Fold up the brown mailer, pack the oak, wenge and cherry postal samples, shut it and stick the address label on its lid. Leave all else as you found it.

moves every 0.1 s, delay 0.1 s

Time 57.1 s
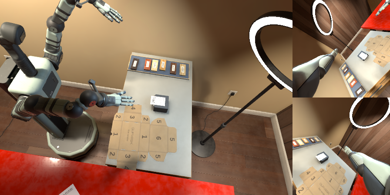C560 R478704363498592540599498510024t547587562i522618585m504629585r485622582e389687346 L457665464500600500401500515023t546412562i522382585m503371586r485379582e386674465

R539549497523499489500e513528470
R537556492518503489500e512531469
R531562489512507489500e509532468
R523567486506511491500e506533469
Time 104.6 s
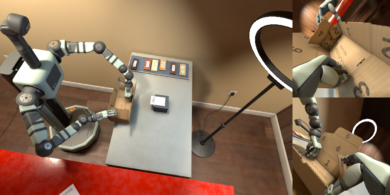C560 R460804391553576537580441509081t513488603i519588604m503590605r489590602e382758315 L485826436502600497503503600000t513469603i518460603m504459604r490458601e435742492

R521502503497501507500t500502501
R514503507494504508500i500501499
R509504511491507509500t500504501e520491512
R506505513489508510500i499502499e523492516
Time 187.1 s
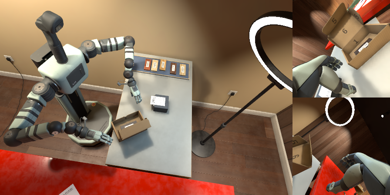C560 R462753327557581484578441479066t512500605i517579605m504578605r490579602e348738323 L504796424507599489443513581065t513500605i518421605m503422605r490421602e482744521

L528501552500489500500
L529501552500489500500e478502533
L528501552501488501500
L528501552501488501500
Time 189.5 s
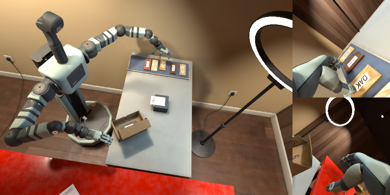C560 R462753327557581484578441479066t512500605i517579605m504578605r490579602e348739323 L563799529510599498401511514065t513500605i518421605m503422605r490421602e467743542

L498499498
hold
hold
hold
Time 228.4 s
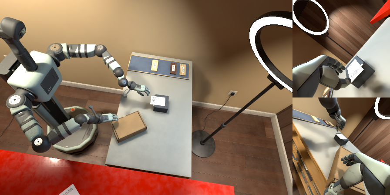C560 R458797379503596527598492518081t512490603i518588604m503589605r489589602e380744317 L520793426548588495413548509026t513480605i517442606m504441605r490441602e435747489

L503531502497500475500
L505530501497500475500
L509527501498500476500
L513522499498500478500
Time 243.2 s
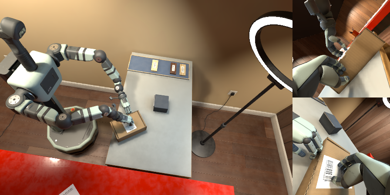C560 R489806378502600499600498497030t513519604i517561605m503561605r490560602e403742349 L487818399526581447464559572014t512474604i518447605m504448605r490447602e436744474

R488503519
R491503513
Rm501500501
hold
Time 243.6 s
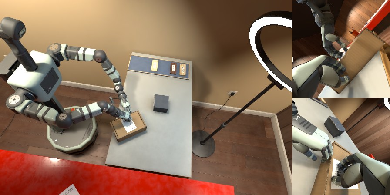C560 R485807384502600499600498497029t513519604i517560605m503560605r490560602e403742350 L487818399526581447464559572014t512474604i518447605m504448605r490447602e436744474

Rm500499501
hold
hold
R493486494501500500500t500496500i500504500m500505501r500504500 L494480509t500504500i500497500m500496500r500496500
R487470485501500499500t500492500i500508500m500510501r500508500 L490462517500499500500t500507500i500493500m500492500r500493500
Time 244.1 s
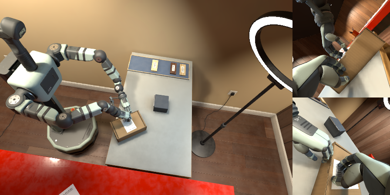C560 R485806384502600500600498497029t513519604i517560605m503560605r490560602e403742350 L486818399526581447464559573014t512474604i518447605m504448605r490447602e436744474

R478467472500500496500t500490500i500511500m500512499r500511500 L491454522501497501500t500510500i500491500m500490500r500490500
R469478462500499494500t500489500i500511500m500510499r500511500 L493460525503494503500t500511500i500489500m500489500r500489500
R466486455500499493500t500488500i500511500m500510499r500511500e464500446 L495468533505489505500t500511500i500489500m500489500r500489500
R466488453500499493500m500507500e459503449 L496476542507485507500t500512500i500489500m500489500r500489500
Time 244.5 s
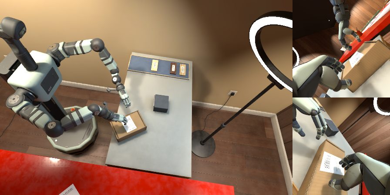C560 R476795371509600500600491498054t513507604i517573605m503573605r490573603e395736335 L484801410528583452458556571037t512485605i518435606m504435605r490435602e433725481

R466489454500500494500e456503455 L496481548508483507500t500512500i500489500m500489500r500489500
R466488455501500494500e452503460 L496482550508483507500t500510500i500491500m500491500r500491500e478464523
R465489455501500494500e449503464 L496482551508483508500m500495500r500495500
R465489454500499494500e446504469 L497481551508483508500
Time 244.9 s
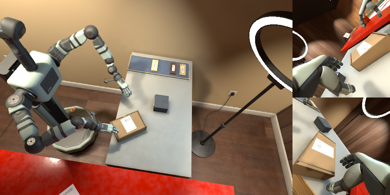C560 R460790349520598500598480498066t513500604i518578605m503579605r490578602e370737311 L483792433528591470433541562065t512499605i518422606m503422605r490421602e422704494

R466489454500499494500e445508474 L497482551508482508500
R468489457500500494500 L497483547507483507500
R480493473500500496500 L498489530505490504500
R493498491
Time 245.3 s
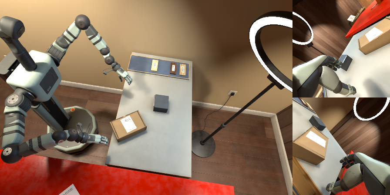C560 R448786332528596500596472499066t513500604i518578605m503579605r490578602e349740302 L481785452524596485418528549066t512501605i518421606m503422605r490421602e412693497

hold
hold
R499500501 L500500501500500500500
hold
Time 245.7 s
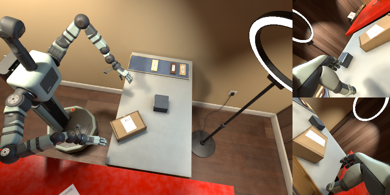C560 R448786332527596500596473499066t513500604i518578605m503579605r490578602e348740302 L482786452524596486417528549066t512501605i518421606m503422605r490421602e412692497

L497498500
hold
hold
hold
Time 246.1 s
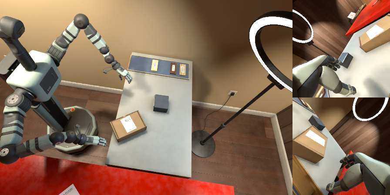C560 R448786332527596500596473499066t513500604i518578605m503579605r490578602e348740302 L482785452524596486417528549066t512501605i518421606m503422605r490421602e412692497

hold
hold
hold
hold
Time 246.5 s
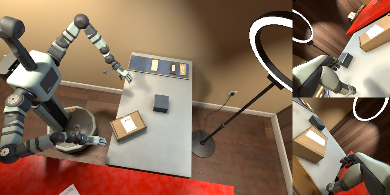C560 R448786332527596500596473499066t513500604i518578605m503579605r490578602e348740302 L482785452524596486417528549066t512501605i518421606m503422605r490421602e412692497

hold
hold
hold
hold
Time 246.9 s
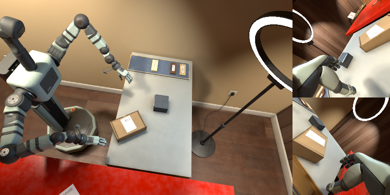C560 R448786332527596500596473499066t513500604i518578605m503579605r490578602e348740302 L482785452524596486417528549066t512501605i518421606m503422605r490421602e412692497

done
